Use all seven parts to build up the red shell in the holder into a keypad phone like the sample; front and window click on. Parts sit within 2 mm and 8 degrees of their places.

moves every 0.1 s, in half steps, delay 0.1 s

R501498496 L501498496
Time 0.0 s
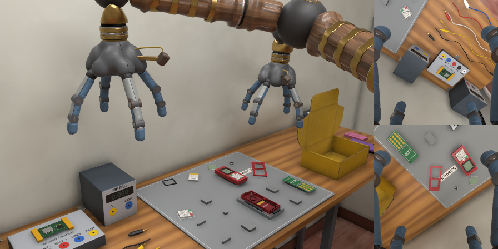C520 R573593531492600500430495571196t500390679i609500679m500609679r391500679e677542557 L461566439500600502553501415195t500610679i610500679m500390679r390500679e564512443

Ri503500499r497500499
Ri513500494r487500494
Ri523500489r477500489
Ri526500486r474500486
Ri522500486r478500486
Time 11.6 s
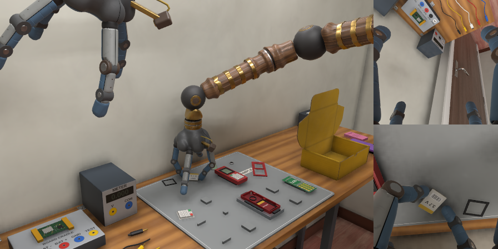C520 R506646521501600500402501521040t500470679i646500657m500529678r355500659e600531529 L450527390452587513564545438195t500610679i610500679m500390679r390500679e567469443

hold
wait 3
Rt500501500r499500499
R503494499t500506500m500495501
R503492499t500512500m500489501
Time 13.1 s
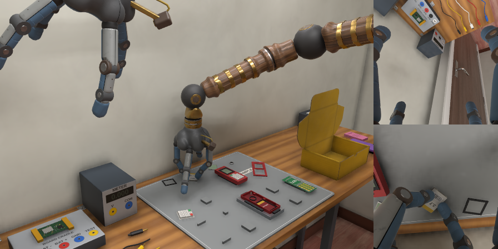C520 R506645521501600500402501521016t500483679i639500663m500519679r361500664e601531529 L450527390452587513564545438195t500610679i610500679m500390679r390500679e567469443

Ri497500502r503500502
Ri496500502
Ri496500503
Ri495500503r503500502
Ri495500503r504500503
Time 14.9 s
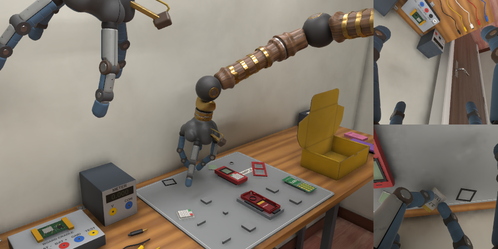C520 R507635520482598509403481514015t500483679i627500671m500518679r372500671e611521540 L450527390452587513564545438195t500610679i610500679m500390679r390500679e567469443

R528466474519490536500e557484531
R532466471519488536500
R550456454518482521500e548498521
R575448433514474503500e530460517
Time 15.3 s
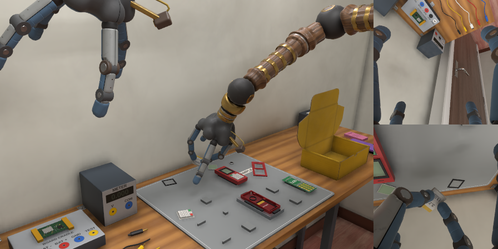C520 R512628517458589520410457504015t500483679i627500671m500518679r373500672e625517547 L450527390452587513564545438195t500610679i610500679m500390679r390500679e566469443

R588454419513468492500e515446512
R595470413513466488500e504450506
R599490412513466488500e497466501
R599504414513466488500e491486497
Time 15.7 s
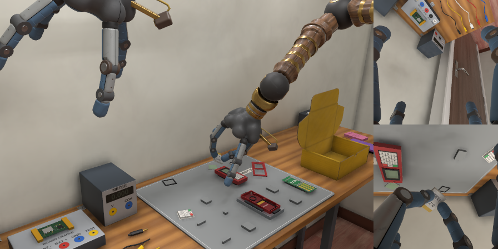C520 R531618499451585519413455478015t500483679i627500671m500518679r373500672e630508550 L450527390452587513564545438195t500610679i610500679m500390679r390500679e566469443

R596524415513466488500e483506494
R592538420509468486500e472512488
R570544436501474473500
R545544459494482457500
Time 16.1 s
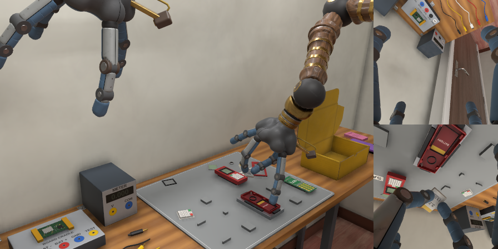C520 R552622481454588514419465453015t500483679i627500671m500518679r373500672e628507549 L450527390452587513564545438195t500610679i610500679m500390679r390500679e566469443

R527540471491486448500
R517542476489488447500e430472464 Le496506501
R509546482489490454500
R506546489491494465500
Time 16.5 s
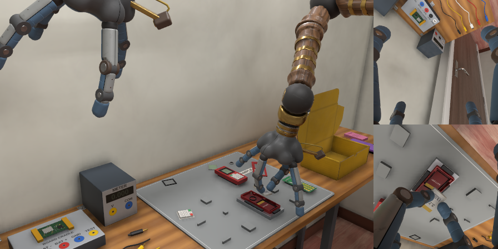C520 R561632474485599505418490444015t500483679i627500671m500518679r373500672e613501543 L450527390452587513564545438195t500610679i610500679m500390679r390500679e566470443

R502534494495496483500
R501520496
hold
hold
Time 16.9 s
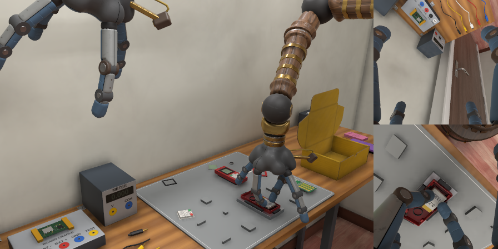C520 R562640472500600500419500441015t500483679i627500671m500518679r373500672e607505539 L450527390452587513564545438195t500610679i610500679m500390679r390500679e566469443

hold
hold
hold
R503500499500492500500
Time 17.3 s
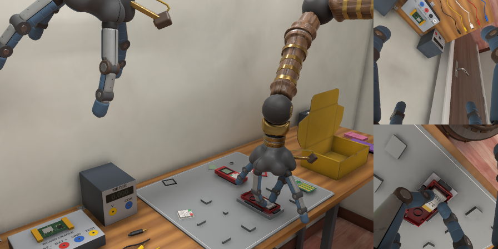C520 R562641472500600500419500441015t500483679i627500671m500518679r373500672e607505539 L450527390452587513564545438195t500610679i610500679m500390679r390500679e566469443

R503500499500486500500
hold
hold
R501500498
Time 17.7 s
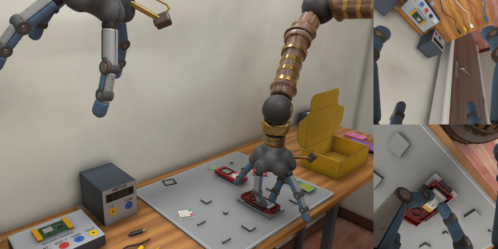C520 R562641472500600500423500436015t500483679i627500671m500518679r373500672e607504539 L450527390452587513564545438195t500610679i610500679m500390679r390500679e566469443

R501502498e507514505
Re513526507
Re514526507
hold
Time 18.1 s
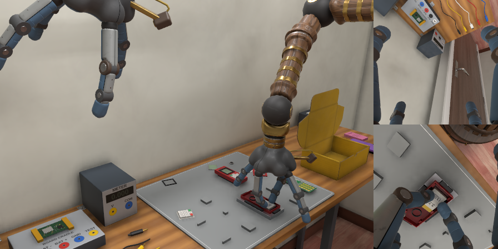C520 R562641472500600500423500436015t500483679i627500671m500518679r373500672e608507540 L450527390452587513564545438195t500610679i610500679m500390679r390500679e566470443

hold
hold
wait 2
Rt500502498i505500497m500496498r495500497
Rt500498499i513500491m500500499r487500491
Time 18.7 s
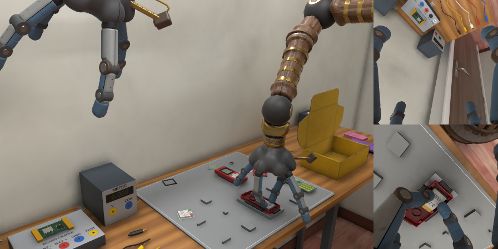C520 R562641472500600500423500436015t500483679i627500671m500518679r373500672e610508540 L450527390452587513564545438195t500610679i610500679m500390679r390500679e566469443

Rt500496500i516500489m500503500r482500487
Rt500496500i515500489m500504500r488500490
Rr492500493
hold
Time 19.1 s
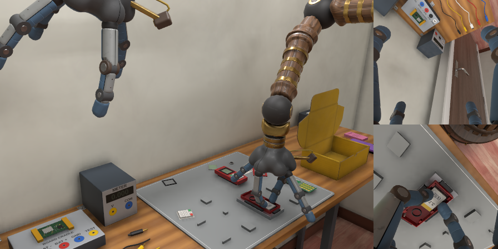C520 R562641472500600500423500436020t500480679i643500661m500520678r358500661e610508540 L450527390452587513564545438195t500610679i610500679m500390679r390500679e566469443

R503488499
R503478499i502500498
R501482496
hold
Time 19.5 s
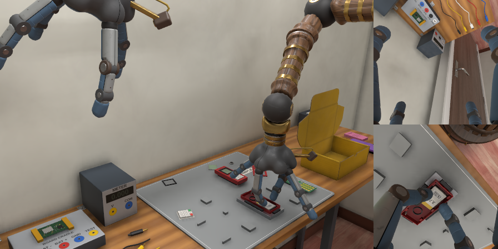C520 R562640472500600500423500436023t500479679i644500659m500522679r355500658e610507541 L450527390452587513564545438195t500610679i610500679m500390679r390500679e566469443

hold
hold
hold
R502480501502496505500t500502500i502500498m500498500
R501462504504492512500t500505500m500496500
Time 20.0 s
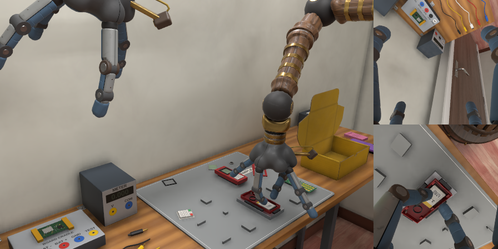C520 R562638472500600500423500436024t500479679i644500659m500522679r355500658e610506541 L450527390452587513564545438195t500610679i610500679m500390679r390500679e566469443

R502456513510490527500
R503460522516488540500t500505500m500495500
R503460529517486547500t500501499m500498499e584530539
R492454552523480542500t500501500m500499500e590520541
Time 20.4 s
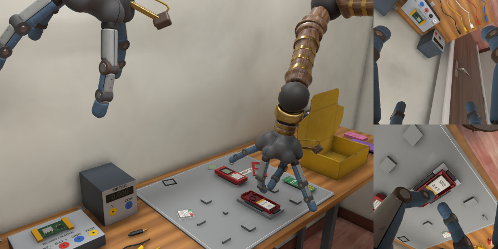C520 R561630476481598507429491430015t500484679i643500660m500518679r355500658e618502545 L450527390452587514564545438195t500610679i610500679m500390679r390500679e566469443

R484448586531474532500t500501499m500498499
R477458606533468516500t500504499i499500500m500494498r505500504
R473470618532464499500t500504498i497500503r508500506
R470482621533462491500t500498501i503500497m500502501r499500499e517424500
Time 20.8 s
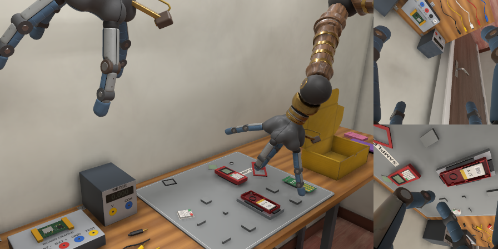C520 R557620494457588519447492416010t500486678i642500661m500515678r355500658e633497551 L450527390452587513564545438195t500610679i610500679m500390679r390500679e566469443

R471494623533460486500t500501500i505500496m500499500r498500499e541476510
R475508625531462485500t500498502i506500495m500503502r494500496e544508514
R475516625531462485500t500501499i502500498m500498499r499500499e540524514
R475532618527464484500t500498501i501500499m500501501r499500499e535548515
